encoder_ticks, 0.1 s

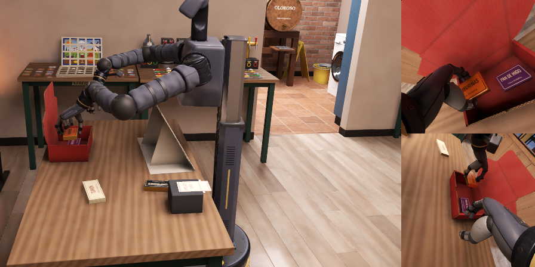R joints 74 50 -83 104 85 -51 -11, 521 -126 146, 0 0 -100, 46 89 0, 41, tips 15 19 124, 24 74 125, 6 75 125, -10 40 66, -21 39 60. L joints 68 33 -81 99 36 -79 76, 591 108 115, -1 -1 -100, -99 -11 1, 53, tips 15 -14 124, 24 -82 125, 7 -82 126, -10 -43 56, -22 -42 51. Torso joints 682. Base. Camera 197 1906 790, -9 -93 -35, -100 7 5
2885,2615,1105,3235,3017,1470,1924,41,15,19,124,24,74,125,6,75,125,-10,40,66,-21,39,60,2826,2419,1123,3176,2463,1153,2907,53,15,-14,124,24,-82,125,7,-82,126,-10,-43,56,-22,-42,51,682,0,0,2048

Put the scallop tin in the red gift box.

2886,2615,1105,3238,3015,1469,1928,41,15,19,124,24,75,125,6,75,125,-10,40,66,-21,39,60,2825,2406,1120,3164,2454,1165,2896,39,15,-27,123,24,-76,125,6,-75,124,-10,-43,56,-22,-42,51,683,0,0,2048
